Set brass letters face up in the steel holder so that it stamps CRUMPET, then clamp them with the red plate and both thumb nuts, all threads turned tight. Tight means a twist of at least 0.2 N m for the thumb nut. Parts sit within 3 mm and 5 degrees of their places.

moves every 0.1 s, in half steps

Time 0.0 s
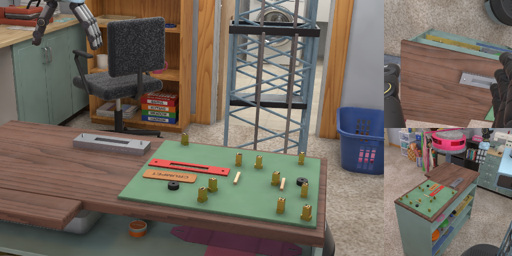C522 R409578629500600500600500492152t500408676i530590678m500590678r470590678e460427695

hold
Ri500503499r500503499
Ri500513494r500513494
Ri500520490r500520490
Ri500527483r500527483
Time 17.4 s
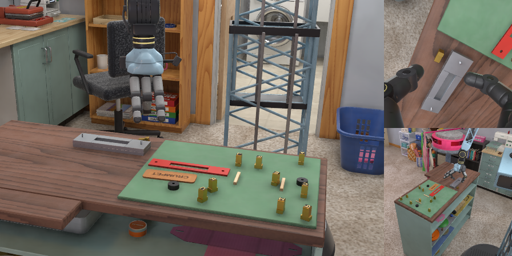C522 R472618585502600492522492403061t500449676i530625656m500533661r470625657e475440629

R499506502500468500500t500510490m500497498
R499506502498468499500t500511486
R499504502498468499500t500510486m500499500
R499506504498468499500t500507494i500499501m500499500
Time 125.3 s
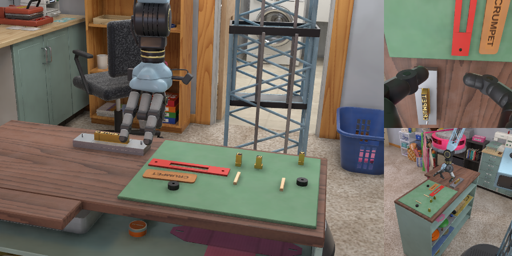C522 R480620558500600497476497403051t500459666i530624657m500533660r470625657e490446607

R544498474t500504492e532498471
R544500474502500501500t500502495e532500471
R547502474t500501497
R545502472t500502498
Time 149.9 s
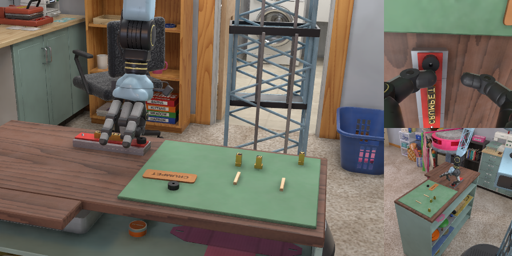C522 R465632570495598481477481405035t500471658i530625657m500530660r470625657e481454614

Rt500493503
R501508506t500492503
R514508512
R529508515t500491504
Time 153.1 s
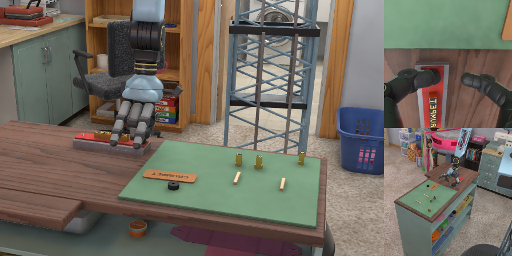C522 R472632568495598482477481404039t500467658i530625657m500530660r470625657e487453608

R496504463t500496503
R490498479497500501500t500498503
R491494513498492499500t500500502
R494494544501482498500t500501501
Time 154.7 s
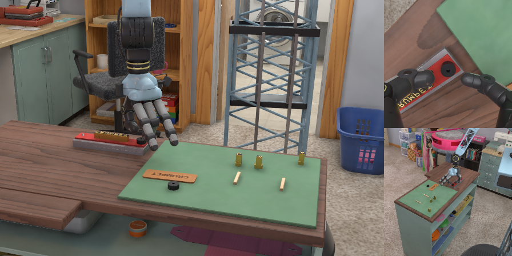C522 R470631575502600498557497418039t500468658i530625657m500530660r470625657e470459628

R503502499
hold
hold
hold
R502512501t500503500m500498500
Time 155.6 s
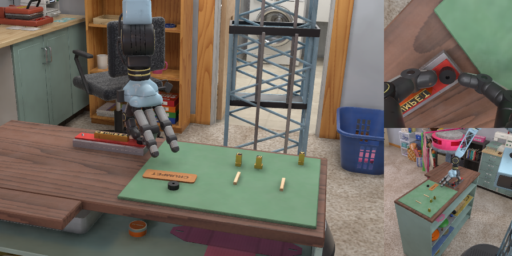C522 R470636575502600498557497418029t500472658i530625657m500525660r470625657e471463627

Rt500503500m500495500
R500500500t500503500m500495500
Rt500504500m500501500
Rt500504500m500501500
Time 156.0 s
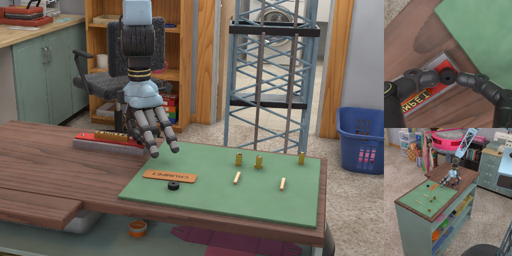C522 R470636575502600498557497418023t500476659i530625657m500522661r470625657e471463627

Rt500501499i500499501m500495498r500499501
Rt500505496i500495505m500485493r500494505
Rt500509494i500493506m500479489r500493506
R500500500500504500500t500511494i500493506m500479489r500492506
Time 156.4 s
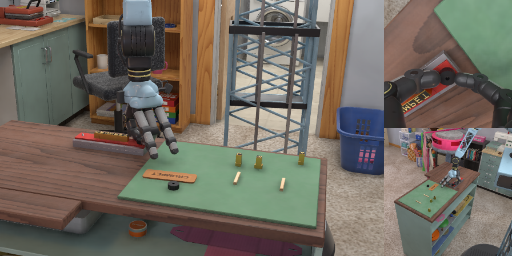C522 R470637575502600498557497418020t500477657i530619662m500520659r470619661e471463627

R499498502500510500500t500512494i500492506m500479489r500492506
R499498502500516500500i500492506r500492506
R500498500500522500500i500492506r500492505
R502498501500526500500i500492505r500492505
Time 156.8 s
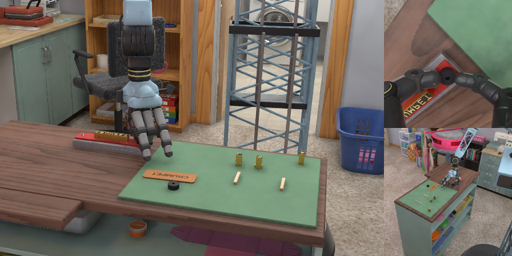C522 R470636575502600497545497411019t500477657i530610668m500520659r470609669e472462625

R502500501500528500500i500492505r500492505
R502500501500528500500i500494504r500492505
R502498501500528500500i500494503r500492505
R502498501500528500500i500496502r500493503e511492488
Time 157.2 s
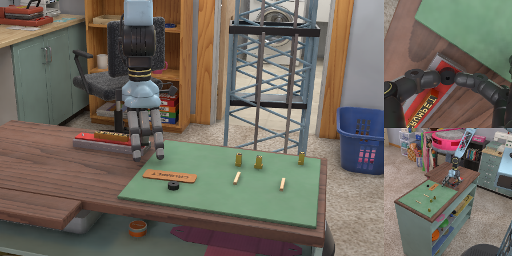C522 R470636575501600497526497403019t500477657i530602674m500520659r470600674e474461622

R502500501500528500500
R502498501500528500500i500497501r500497501
R503500502500528500500
R504500501500526500500i500496501r500498501
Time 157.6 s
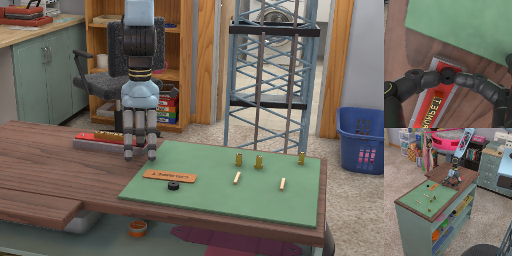C522 R470636575500600497506497400018t500477657i530598675m500519659r470596676e477460619

R503500502500522500500i500496502
R502500501500516500500
R502500501500510500500
R502500501500506500500
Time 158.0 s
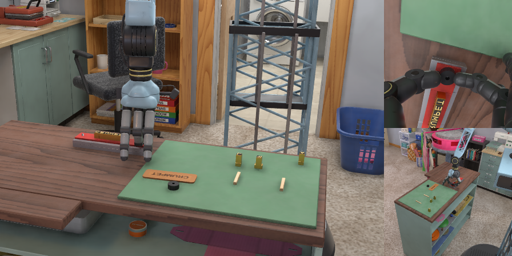C522 R470636575500600497496497400017t500478657i530595677m500519659r470595676e478459617

hold
hold
R502500501500506500500
R502500501500510500500
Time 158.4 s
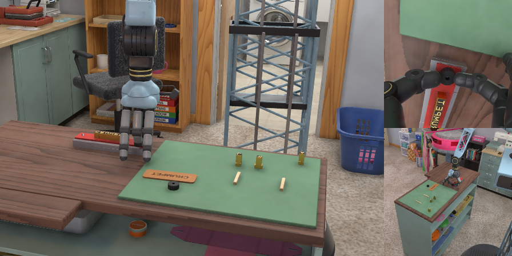C522 R470636575500600497493497400017t500478657i530594677m500518659r470595676e479459616

R502500501500516500500
R502500501500522500500
R502500501500526500500
R502500501500528500500
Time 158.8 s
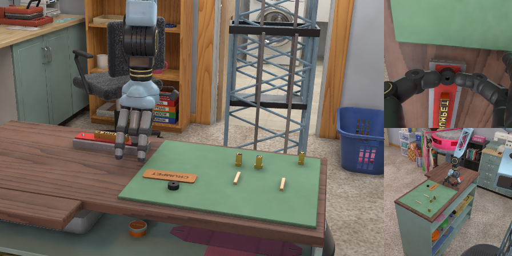C522 R470636575500600497477497403017t500478657i530594677m500518659r470595676e480458614

R502500501500526500500
R502500501500522500500
R500500500500516500500
R500500500500512500500
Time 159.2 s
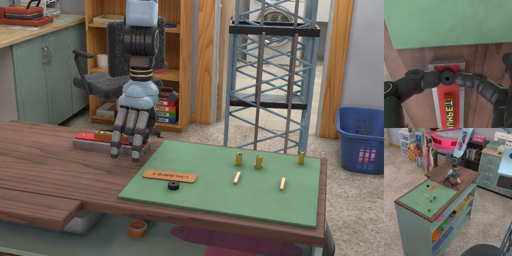C522 R470636575499600498464497407017t500478657i530594677m500518659r470595676e482458613

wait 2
Rt500508496m500485492
Rt500503499m500494498
R502498501t500499500m500500501
Rm500501500
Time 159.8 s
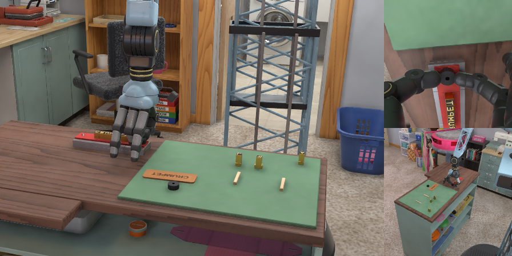C522 R471636575499600497463497407019t500477657i530594677m500520660r470595676e482457612

Rt500499500
Rt500499500m500500499
Rt500496500m500502499
R500496500t500492501i500510495m500507499r500510495
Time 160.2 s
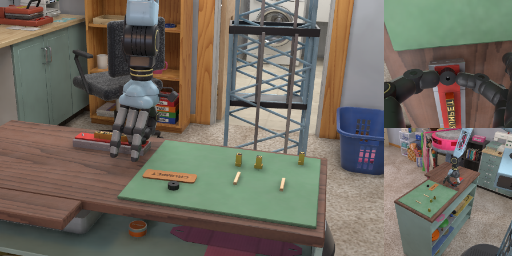C522 R471636575499600497462497407024t500475657i530595677m500522660r470595676e482457612

R500478500t500490501i500517491m500511499r500519489e497478508
R502456494499498502500t500494500i500521487m500508500r500520488e499462509
R511440469500488500500t500497500i500518487m500504501r500518488e509454501
R525438445500476500500i500513490r500511492e513456499
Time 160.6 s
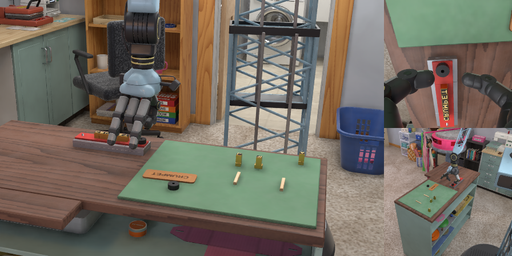C522 R472626570499600497468497405040t500468657i530618663m500531660r470618662e483450613

R532456427500454500500i500508493r500508494
R531478425500434500500i500505496
R532494427501426498500r500503498
R530498426500424500500
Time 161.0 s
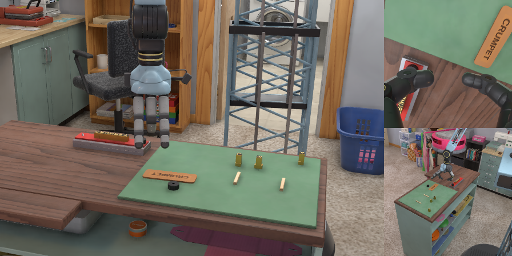C522 R479621554501600497517497402041t500467657i530625657m500531660r470624658e483451613

R530500426500424500500
R532500427500426500500r500501499
R532500427498426499500r500502498e496548495
R533500426497424501500e500548493
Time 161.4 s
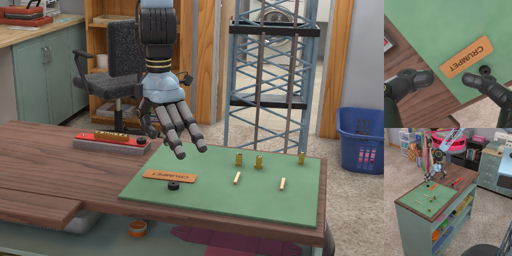C522 R486621538502600499568497427041t500467657i530625657m500531660r470623659e482460612

R532502427497424501500
R533508426498428499500
R533522423500442500500
R531534425499460502500
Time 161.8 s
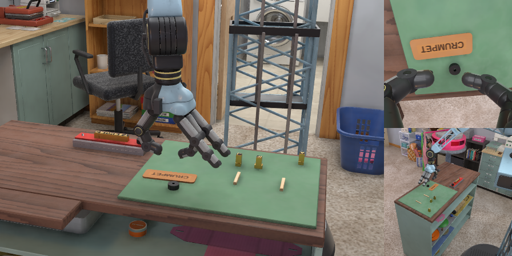C522 R493624522503600500595497468041t500467657i530625657m500531660r470623659e485473607

R524542451497480501500
R511542481
R499526497
hold
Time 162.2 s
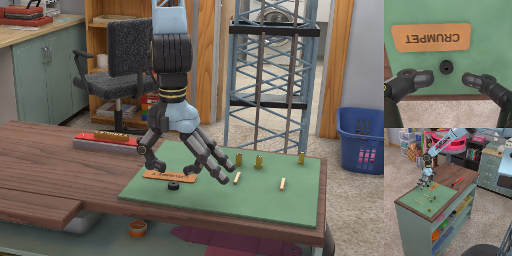C522 R495632517503600500596497473041t500467657i530625657m500531660r470623659e490483603

R500500500499500502500
hold
R500502500
R498520499e502522501
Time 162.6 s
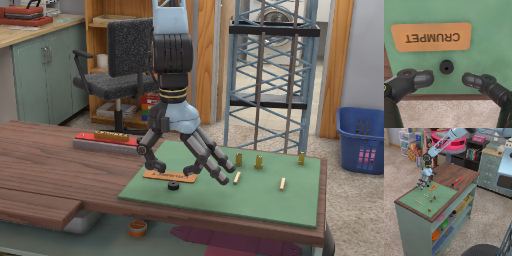C522 R495632517503600499596497473041t500467657i530625657m500531660r470623659e490483602

R498538499e504542501
R498544499
R497534498
R500518500
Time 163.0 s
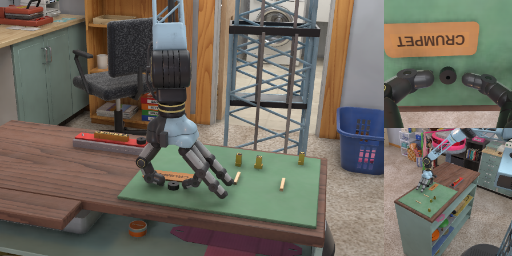C522 R495640517503600500596497473041t500467657i530625657m500531660r470623659e492492602

hold
hold
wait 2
R500502500t500502500m500498500r500502498
Rt500506500m500495500
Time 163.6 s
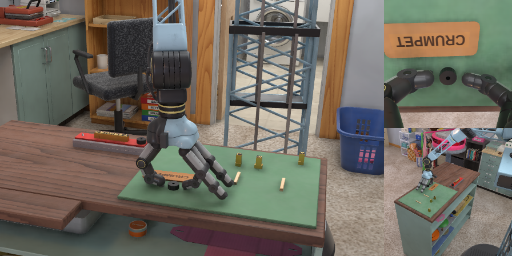C522 R495641517503600499596497473040t500468657i530625657m500531660r470623659e492492602

Rt500509500m500492500
Rt500510500m500490500
Rt500499500m500498499r500502498
Rt500500499i500497502m500496498r500499500
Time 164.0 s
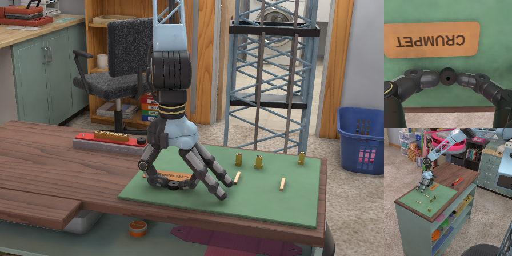C522 R495641517503600499596497473023t500476658i530625657m500522660r470622660e492492602

Rt500498500i500500499m500497500r500503497
Rt500503500i500501499m500496501
Rt500504500
R500498500t500501500m500499500
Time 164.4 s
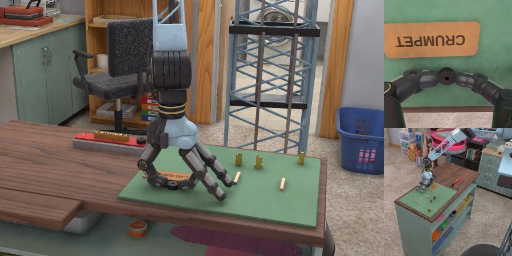C522 R495641517503600499596497473021t500475658i530625657m500520660r470621661e492492602

R500492500t500502499i500496503m500496498r500502498
R500482500t500504498i500493506m500492496r500498502
R500466500t500505497i500493506m500491495r500494505
R498450503t500506498i500492506m500490496r500493506
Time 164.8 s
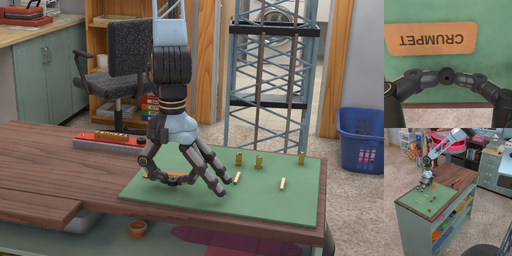C522 R495637517503600499596497473019t500476657i530619662m500519659r470618663e491488602

R484430516500502500500t500506498i500492506r500492506
R465420534500506500500i500492506r500494504
R439436558501518498500i500492505m500492496r500495503
R421464577501528498500i500492505r500496502e442454565
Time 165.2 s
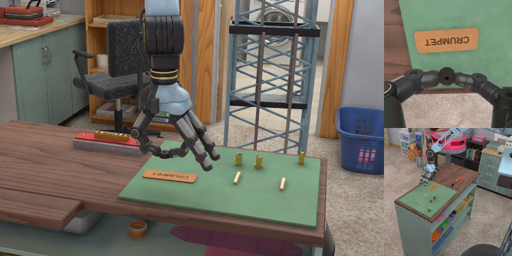C522 R488622524502600498594497467019t500476658i530610669m500518660r470609669e484472608

R411486585501532498500t500505498i500492505m500493497r500495503e441474569
R410494587501536498500i500492505r500494504e450478563
R412498588501536498500t500504498i500493504m500494497r500494503e455480564
R410500587503536499500i500496502r500497502e459482564
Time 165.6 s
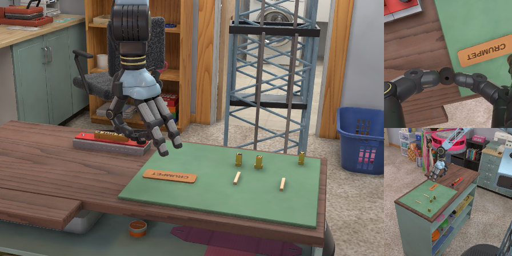C522 R468620543502600498583497444019t500476658i530600674m500519660r470602673e473466623

R409500588503536499500r500498501e461486565
R410500587500536500500i500499500r500498501
R412500588500536500500i500499500r500499500
R413500586500536500500i500498501r500499500
